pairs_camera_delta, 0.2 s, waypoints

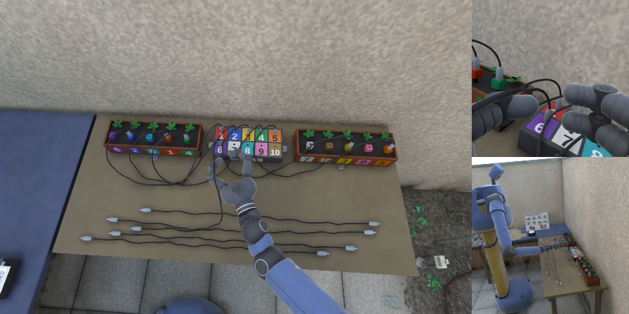R -37 -4 852, -35 -82 45, 92 -39 0, 23, tips 0 -23 158, 15 22 160, -15 23 160. Base. Camera 927, -1 -41 -91

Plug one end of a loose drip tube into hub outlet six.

position x=-6 y=+18 z=-47 rotation rx=+4.8 ry=+2.2 rz=-15.3 grip=-1 index index_x=+0 index_y=+0 index_z=+0 middle middle_x=+0 middle_y=-1 middle_z=+0 | base forward=+0 left=+0 turn_left=+0.0
